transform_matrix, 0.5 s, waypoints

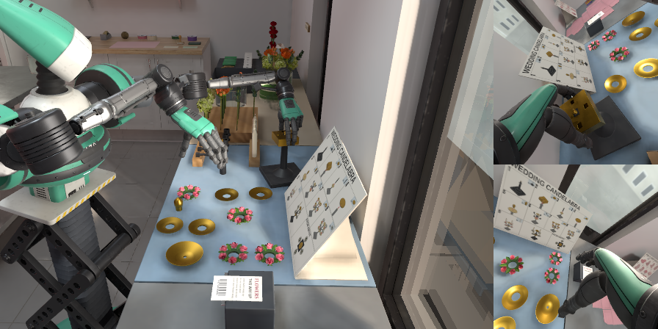R 428 49 293, 0 0 -100, 100 0 0, 96, tips 15 -12 123, 21 106 124, 4 106 125, -13 107 122, -28 104 102. L 529 532 169, 1 -2 -100, -56 83 -2, 91, tips 15 6 124, 24 -100 125, 6 -100 125, -10 -39 62, -21 -39 57. Base. Camera 835 -762 743, -30 84 -46, 94 34 1
right matrix: 0.000 1.000 -0.001 0.428 1.000 0.000 0.000 0.049 0.000 -0.001 -1.000 0.293; gripper: 0.096; thumb: 0.015 -0.012 0.123; index: 0.021 0.106 0.124; middle: 0.004 0.106 0.125; ring: -0.013 0.107 0.122; little: -0.028 0.104 0.102
left matrix: -0.828 -0.561 0.013 0.529 -0.561 0.828 -0.019 0.532 -0.001 -0.023 -1.000 0.169; gripper: 0.091; thumb: 0.015 0.006 0.124; index: 0.024 -0.100 0.125; middle: 0.006 -0.100 0.125; ring: -0.010 -0.039 0.062; little: -0.021 -0.039 0.057
base: 0.000 0.000 0.000

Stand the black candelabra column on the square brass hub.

left matrix: -0.828 -0.561 0.014 0.530 -0.561 0.828 -0.019 0.532 -0.001 -0.023 -1.000 0.177; thumb: 0.015 0.006 0.125; ring: -0.010 -0.040 0.065; little: -0.021 -0.039 0.060
